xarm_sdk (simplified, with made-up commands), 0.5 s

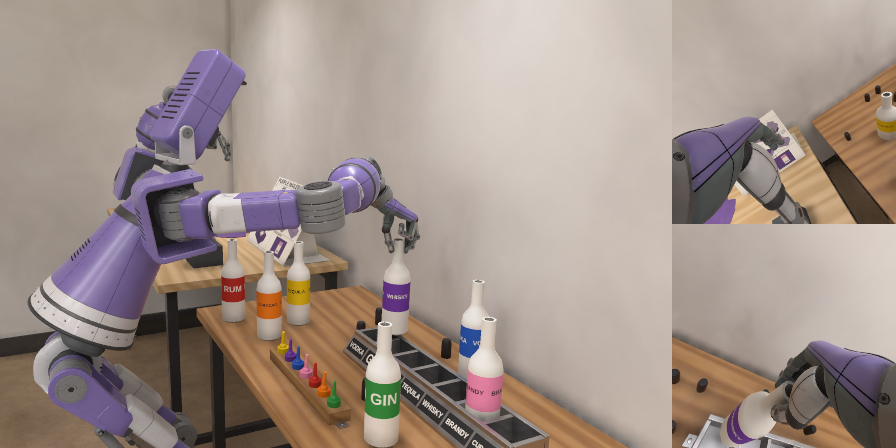R 619 -208 301, 0 0 -100, 98 -19 0, 20, tips 15 27 124, 24 62 125, 7 62 126, -10 42 56. L 313 474 467, 0 0 -100, -100 0 0, 96, tips 15 12 123, 23 -106 124, 6 -106 125, -10 -40 66. Base. Camera -217 -1514 703, 44 87 -22, 90 -44 2
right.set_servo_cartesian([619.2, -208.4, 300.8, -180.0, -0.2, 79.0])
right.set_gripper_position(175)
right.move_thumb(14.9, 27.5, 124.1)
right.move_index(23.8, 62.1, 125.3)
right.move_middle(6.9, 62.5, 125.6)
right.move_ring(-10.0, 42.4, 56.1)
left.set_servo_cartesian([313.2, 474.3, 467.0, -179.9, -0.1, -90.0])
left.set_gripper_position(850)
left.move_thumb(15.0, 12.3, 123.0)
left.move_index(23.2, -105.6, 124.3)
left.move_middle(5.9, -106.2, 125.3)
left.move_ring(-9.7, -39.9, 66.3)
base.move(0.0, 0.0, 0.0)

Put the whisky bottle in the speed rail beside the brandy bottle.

right.set_servo_cartesian([603.8, -334.3, 303.5, -180.0, 0.0, 71.1])
right.set_gripper_position(46)
right.move_thumb(17.9, 47.5, 118.1)
right.move_index(22.0, 52.4, 122.2)
right.move_middle(6.3, 52.3, 121.4)
right.move_ring(-10.0, 43.4, 56.1)
left.set_servo_cartesian([312.9, 474.6, 467.0, -179.9, 0.0, -90.0])
left.move_thumb(15.0, 12.0, 123.1)
left.move_index(23.3, -105.6, 124.3)
left.move_middle(6.0, -106.2, 125.3)
left.move_ring(-9.7, -39.9, 66.2)
base.move(0.0, -0.1, 0.0)
